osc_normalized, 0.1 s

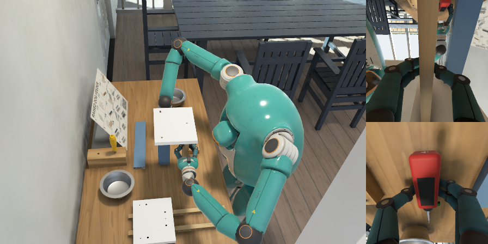R 334 -365 27, -3 -17 -99, 98 -17 -1, 35, tips 0 -27 145, 12 26 147, -12 26 146. L 312 -37 232, -19 -98 -2, 98 -19 3, 11, tips 0 14 145, 12 -14 146, -12 -13 146. Base. Camera 619 884 1283, -22 -70 -68, -96 27 4

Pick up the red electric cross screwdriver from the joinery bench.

[0.000, 0.000, 0.000, 0.000, 0.000, 0.000, 0.68, 0.000, 0.000, 0.000, 0.000, 0.000, 0.000, 0.000, 0.000, 0.000, 0.000, 0.000, 0.000, 0.000, 0.000, 0.000, 0.99, 0.000, 0.000, 0.000, 0.000, 0.000, 0.000, 0.000, 0.000, 0.000, 0.000, 0.000, 0.000]
